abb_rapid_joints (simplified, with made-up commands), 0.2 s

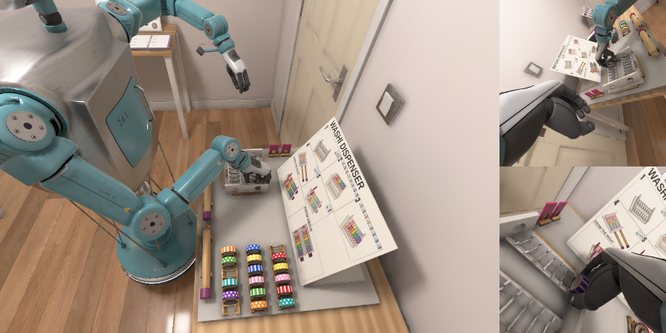R joints 36 8 -50 91 1 -80 42, 510 -40 45, 1 -7 -100, 99 12 0, 26, tips 15 19 124, 15 76 125, 6 45 63. L joints 67 84 -70 125 81 -42 -9, 430 293 215, 17 2 -99, -66 75 -9, 16, tips 16 -31 124, 24 -62 125, 6 -62 125. Torso joints 347. Base. Camera 470 -543 760, 1 63 -78, 100 2 4
T_ROB_R: MoveAbsJ [36.1,8.2,-49.9,90.9,0.8,-79.5,42.4], v10, fine, tool0;
T_ROB_R: g_MoveTo 26.0;
T_ROB_R: Set_thumb [15.2,19.2,124.5];
T_ROB_R: Set_index [15.3,75.5,125.2];
T_ROB_R: Set_middle [6.3,44.7,62.8];
T_ROB_L: MoveAbsJ [67.2,83.7,-69.9,125.1,80.6,-42.1,-8.8], v10, fine, tool0;
T_ROB_L: g_MoveTo 16.3;
T_ROB_L: Set_thumb [15.5,-31.0,124.4];
T_ROB_L: Set_index [23.5,-62.3,125.0];
T_ROB_L: Set_middle [6.0,-62.3,125.4];
Set_torso [347.0];
Set_base [0.0,0.0,0.0];

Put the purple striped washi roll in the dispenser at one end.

T_ROB_R: MoveAbsJ [36.1,8.3,-49.9,91.0,0.8,-79.5,42.4], v10, fine, tool0;
T_ROB_R: g_MoveTo 32.9;
T_ROB_R: Set_thumb [15.3,13.7,124.5];
T_ROB_R: Set_index [15.4,78.5,125.2];
T_ROB_R: Set_middle [6.3,43.7,68.8];
T_ROB_L: Set_thumb [15.4,-31.3,124.4];
T_ROB_L: Set_index [24.0,-62.7,124.8];
T_ROB_L: Set_middle [6.0,-62.5,125.5];
Set_base [0.1,0.0,0.0];
